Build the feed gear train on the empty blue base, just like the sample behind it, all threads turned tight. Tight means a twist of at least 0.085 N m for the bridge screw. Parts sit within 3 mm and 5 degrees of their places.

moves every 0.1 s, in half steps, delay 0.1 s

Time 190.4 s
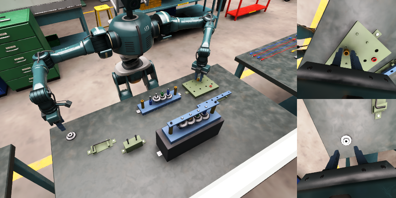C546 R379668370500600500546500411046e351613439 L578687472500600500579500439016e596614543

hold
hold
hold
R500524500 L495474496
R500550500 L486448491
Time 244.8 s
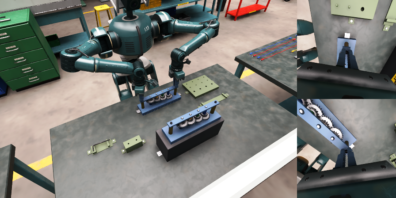C546 R480670413500600500470501405009e410593402 L532670440500600500516500401009e587606491

R498498499499614502500 L502498501502614501500
R498498499499614502500 L502498501500614500500
R498498499499614502500e505484504 L502498501500614500500
R498498499499616502500 L500498500503616499500
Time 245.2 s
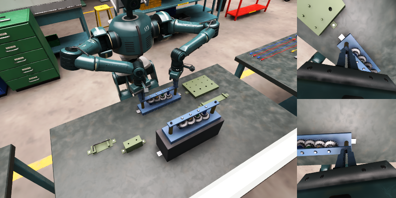C546 R480670413501600501409501458009e410590403 L532670440500600499437499422009e587606491

R498498499499616502500 L500498500503614499500
R498498499499616502500 L500498500502614501500
R498498499497616501500e506482506 L500498500502616501500e502498501
R498498499497614501500 L500498500502616501500
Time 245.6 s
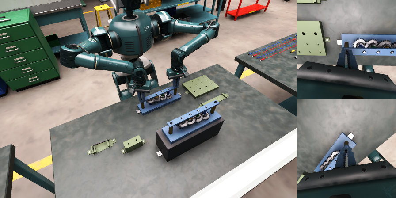C546 R480670414501600500408500539009e411588404 L532670440500600500400500494009e587607491

R498498499499614502500 L500498500500616500500
R498498499499606502510e504480506 L500498500500606500510
R498498499499570502507 L500498500500568500507
hold
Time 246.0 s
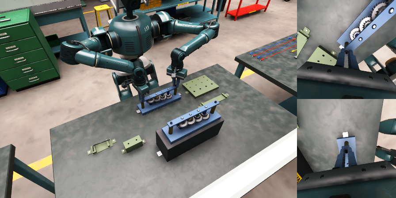C546 R480670413500600500455500589016e413584405 L532670440500600499420500560016e587607491

R500500500500504500500 L500500500502504501500
R500500500500492500500 L500500500500492500500
R500500500500454500500 L500500500500454500500
R500500500500412500500 L500500500498412499500e497494497
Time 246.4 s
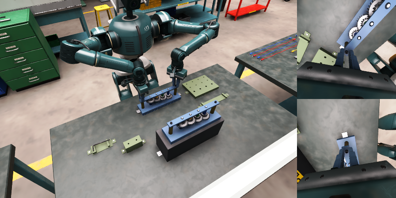C546 R480670413500600500446500584016e412585405 L532670440500600500414500551016e587608491

R500500500500388500500 L500500500498388499500
R500500500502386501500 L500500500498386499500
R499502502502384501500 L500502500500384500500e500496500
R500500500501386498500 L500500500500386500500
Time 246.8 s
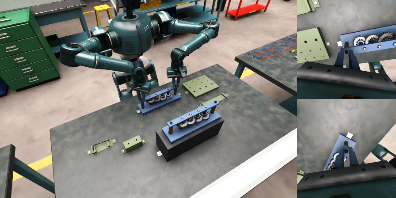C546 R480670413500600500402500518016e411588404 L533670440500600500404500472016e587607491

R500500500501386498500e496510499 L500500500498386499500
R500500500502386501500 L500500500498386499500
R502500501502384501500 L500500500498384499500
R502500501500384500500 L500500500498384499500e500494500
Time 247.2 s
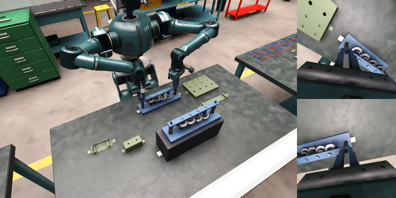C546 R480670414500600500415500447016e410590403 L533670440500600500447500415016e587606491

R500500500501386498500 L500500500498386499500
R500500500501386498500e496506499 L500500500498386499500
R500502500502386501500 L500500500498386499500
R500500500500384500500 L500500500498384499500e500496500
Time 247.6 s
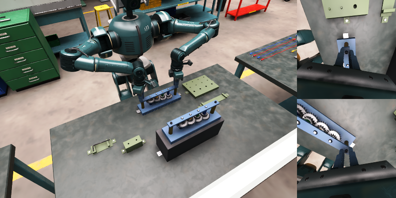C546 R480670413500600500492500400016e410593402 L532670440501600500537500407016e586606491

R500500500500386500500 L500500500498386499500
R500500500500386500500 L500498500498386499500
R500500500502384501500 L500500500498384499500e501492503
R500498500502384501500e498506499 L500500500498384499500
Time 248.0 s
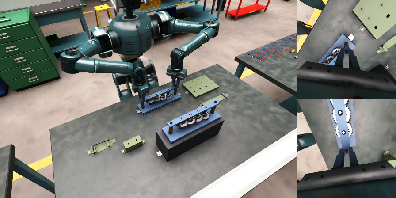C546 R480670413500600500569500428016e409595402 L533670440501600500594499466016e586605491

R500500500502386501500 L499500502498386499500
R500500500503386499500 L500500500498386499500
R500500500503386499500e498506499 L500500500498386499500
R500500500500384500500 L500500500498384499500
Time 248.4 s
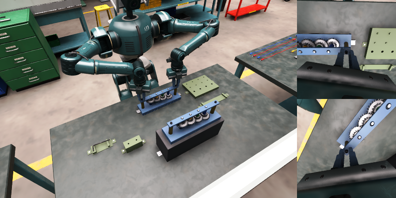C546 R480670413500600501600500502016e409597402 L532670440501600500589500546016e586604491

R499500502500384500500 L500500500498386499500e501490503
R499500502500386500500 L500500500498386499500
R500500500501386498500 L500500500498386499500
R500500500502386501500e498502499 L500500500500384500500
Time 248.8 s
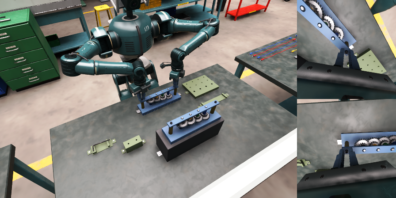C546 R480670414500600500565500576016e408599401 L532670440500600500525500597016e586603491

R500500500502386501500 L500500500500384500500
R503500499500392500500 L500500500498394499500e498490499
R501500498500432500500 L500500500498432499500
R500500500500474500500
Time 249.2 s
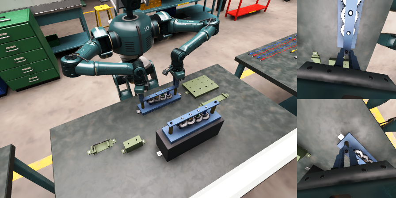C546 R480670413500600500501500600016e408599401 L532670440500600500457500590016e586602491

hold
L500500500500500500500
R500500500500500500500
hold
R500500500500500500484 L500500500500500500484
hold
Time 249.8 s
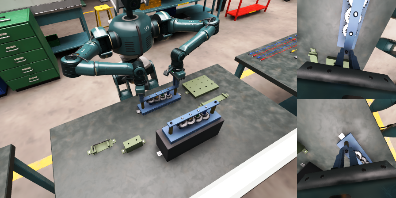C546 R480670413500600500499500600016e408600401 L532670440500600500455500589016e586602491

hold
hold
R499500502500508500500 L500500500500508500500
R499500502500546500500 L500500500502546501500
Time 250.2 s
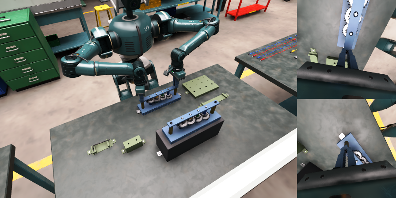C546 R480670413500600500500500600008e408600401 L532670440500600500455500589008e586602491

R499500502500588500500 L500500500502588501500
R500500500500610500500e499488502 L500500500502610501500
R500500500500616500500 L500500500502614501500
R500500500499614502500 L500500500502614501500
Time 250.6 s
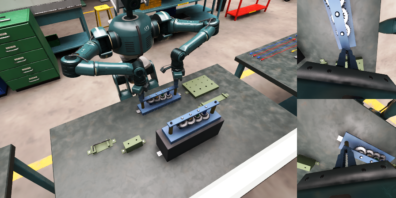C546 R480670413500600500559500581008e408598401 L532670440500600500517500599008e586603491

R500500500499614502500 L500500500502614501500e500500500
R500500500497614501500 L500500500502616501500
R500500500497616501500e504488501 L500500500502616501500
R500500500498616499500 L500500500502614501500
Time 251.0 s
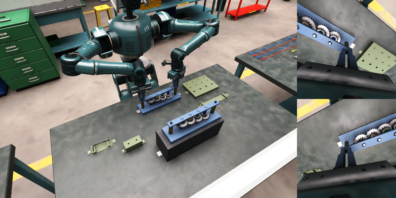C546 R480670413500600500599500511008e409597402 L532670440500600500584500554008e586604491

R498500499500616500500 L500500500502614501500
R498500499500614500500e503490503 L502500501502614501500
R498500499499614502500 L502500501502616501500
R498500499497614501500 L502500501502616501500
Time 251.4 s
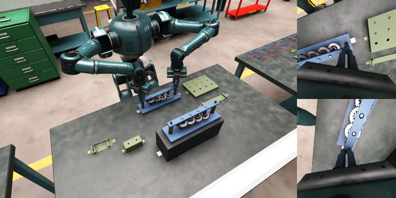C546 R480670413500600501575500434008e409595402 L532670440500600500596500474008e586605491

R498500499497614501500 L502500501502614501500e498496499
R498498499499614502500 L502500501502614501500
R498498499499616502500e503486503 L502500501502614501500
R498498499497616501500 L502498501502614501500
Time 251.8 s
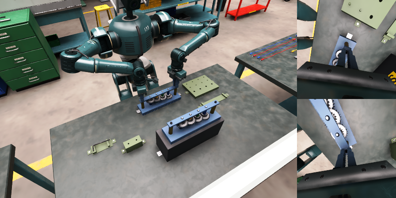C546 R480670413500600501502501400008e410594402 L532670440500600500545500411008e586605491

R498498499497616501500 L502498501502616501500
R498498499497616501500e503486503 L502498501503616499500
R498498499499616502500 L502498501501616498500
R498498499499614502500 L502498501502614501500
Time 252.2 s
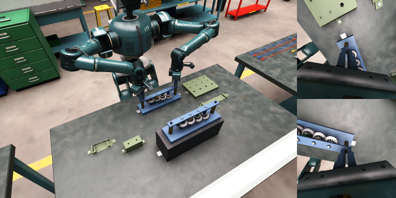C546 R480670414500600500427501432008e410591403 L532670440500600500464500407008e587606491

R498498499497614501500e505484504 L500498500502614501500
R498498499497614501500 L500498500502614501500
R498498499499616502500 L500498500501616498500e499498497
R498498499499616502500 L500498500501616498500
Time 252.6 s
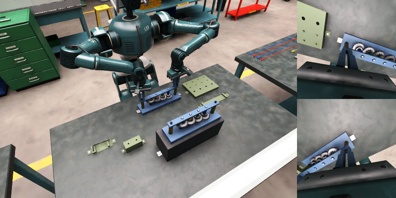C546 R480670414501600500400501498008e411589403 L532670440499600500411499454008e587607491

R498498499499616502500e506482506 L500498500502616501500
R498498499497616501500 L500498500502616501500
R498498499497606501510 L500498500502606501510e500496500
R498498499499568502508 L500498500500568500508
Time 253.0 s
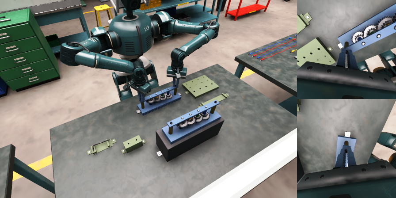C546 R480670414500600500432500573008e412586404 L532670440500600500406500535008e587608491

R498498499500528500500 L500498500500526500500
hold
R500500500500492500500 L500502500500492500500
R500500500500452500500 L500500500500454500500
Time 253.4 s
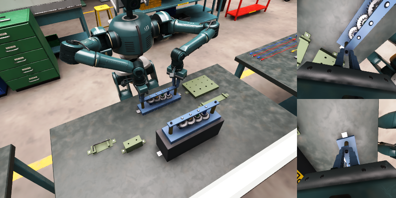C546 R480670414500600500457500590016e412585405 L532670440500600500421500561016e587607491

R500500500500410500500 L500500500500412500500
R500500500500390500500 L500500500498390499500
R500500500502386501500e499510497 L500500500498384499500e500494500
R500500500502386501500 L500500500498386499500
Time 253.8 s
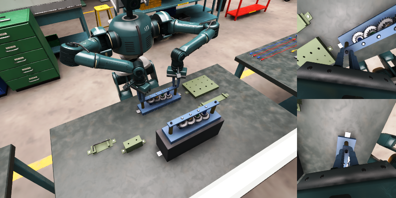C546 R480670413500600500412500547016e411588404 L532670440500600500400500503016e587607491

R500500500500384500500 L500500500498386499500
R500500500500384500500 L500500500500386500500
R500500500500386500500e497510497 L500500500500384500500e500494500
R502500501503386499500 L500500500498384499500
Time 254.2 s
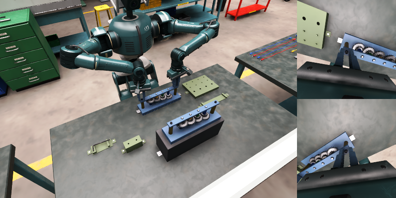C546 R480670413500600500406500466016e410590403 L533670440500600500430500428016e587606491

R500500500502384501500 L500500500498386499500
R500500500500384500500e494506498 L500500500498386499500
R500500500501386498500 L500500500498384499500
R500500500502386501500 L499500502498384499500e498490499
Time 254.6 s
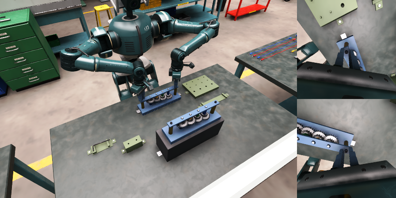C546 R480670413500600500462500407016e410592403 L533670440500600500506500400016e587606491

R500502500502384501500 L500500500498384499500
R502500501500384500500 L500498500498386499500
R499500502501386498500e498506499 L500500500498386499500
R500500500502386501500 L500500500498386499500
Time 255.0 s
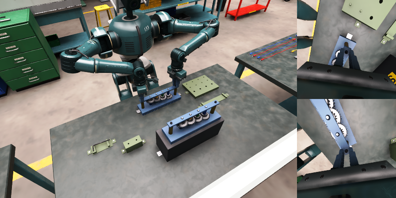C546 R480670413500600500534500406016e409595402 L532670440500600500572499430016e586605491

R500500500502386501500 L500500500498386499500
R500500500500386500500 L500500500498386499500e500496500
R500500500501384498500 L500500500500384500500
R500500500503386499500e498504499 L500500500498386499500e498492499
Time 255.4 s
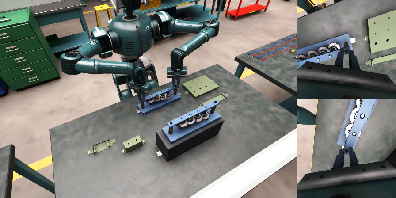C546 R480670414500600500596500471016e409597402 L532670440500600500599500516016e586604491

R500500500502386501500 L500502500498384499500
R500500500500384500500 L500500500498384499500
R500500500500384500500 L500500500498386499500e498492499
R500500500500384500500e498502499 L500500500498386499500
